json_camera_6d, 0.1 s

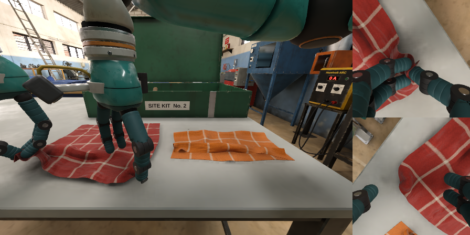R -85 64 214, -2 94 35, -70 -27 67, 81, tips 0 -50 146, 12 47 146, -12 48 147. L -265 55 213, 1 93 36, -67 28 -69, 0, tips 0 6 143, 12 -8 144, -12 -7 145. Base. Head 0 20. Camera 172, 0 -94 -34
{"right": {"position": [-0.085, 0.064, 0.214], "rotation": [-0.717, 0.232, -0.657, -0.696, -0.267, 0.666], "gripper": 0.081, "thumb": [0.000, -0.050, 0.146], "index": [0.012, 0.047, 0.146], "middle": [-0.012, 0.048, 0.147]}, "left": {"position": [-0.265, 0.055, 0.213], "rotation": [0.741, 0.235, -0.630, -0.672, 0.275, -0.688], "gripper": 0.000, "thumb": [0.000, 0.006, 0.143], "index": [0.012, -0.008, 0.144], "middle": [-0.012, -0.007, 0.145]}, "base": [0.000, 0.000, 0.000], "head": [0.000, 0.348]}

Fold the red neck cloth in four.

{"right": {"position": [-0.085, 0.066, 0.215], "rotation": [-0.717, 0.232, -0.657, -0.697, -0.267, 0.666], "gripper": 0.074, "thumb": [0.000, -0.048, 0.146], "index": [0.012, 0.044, 0.146], "middle": [-0.012, 0.043, 0.147]}, "left": {"position": [-0.265, 0.055, 0.213], "rotation": [0.741, 0.235, -0.630, -0.672, 0.275, -0.688], "gripper": 0.000, "thumb": [0.000, -0.001, 0.140], "index": [0.012, -0.003, 0.142], "middle": [-0.012, -0.001, 0.143]}, "base": [0.000, 0.000, 0.000], "head": [0.002, 0.349]}
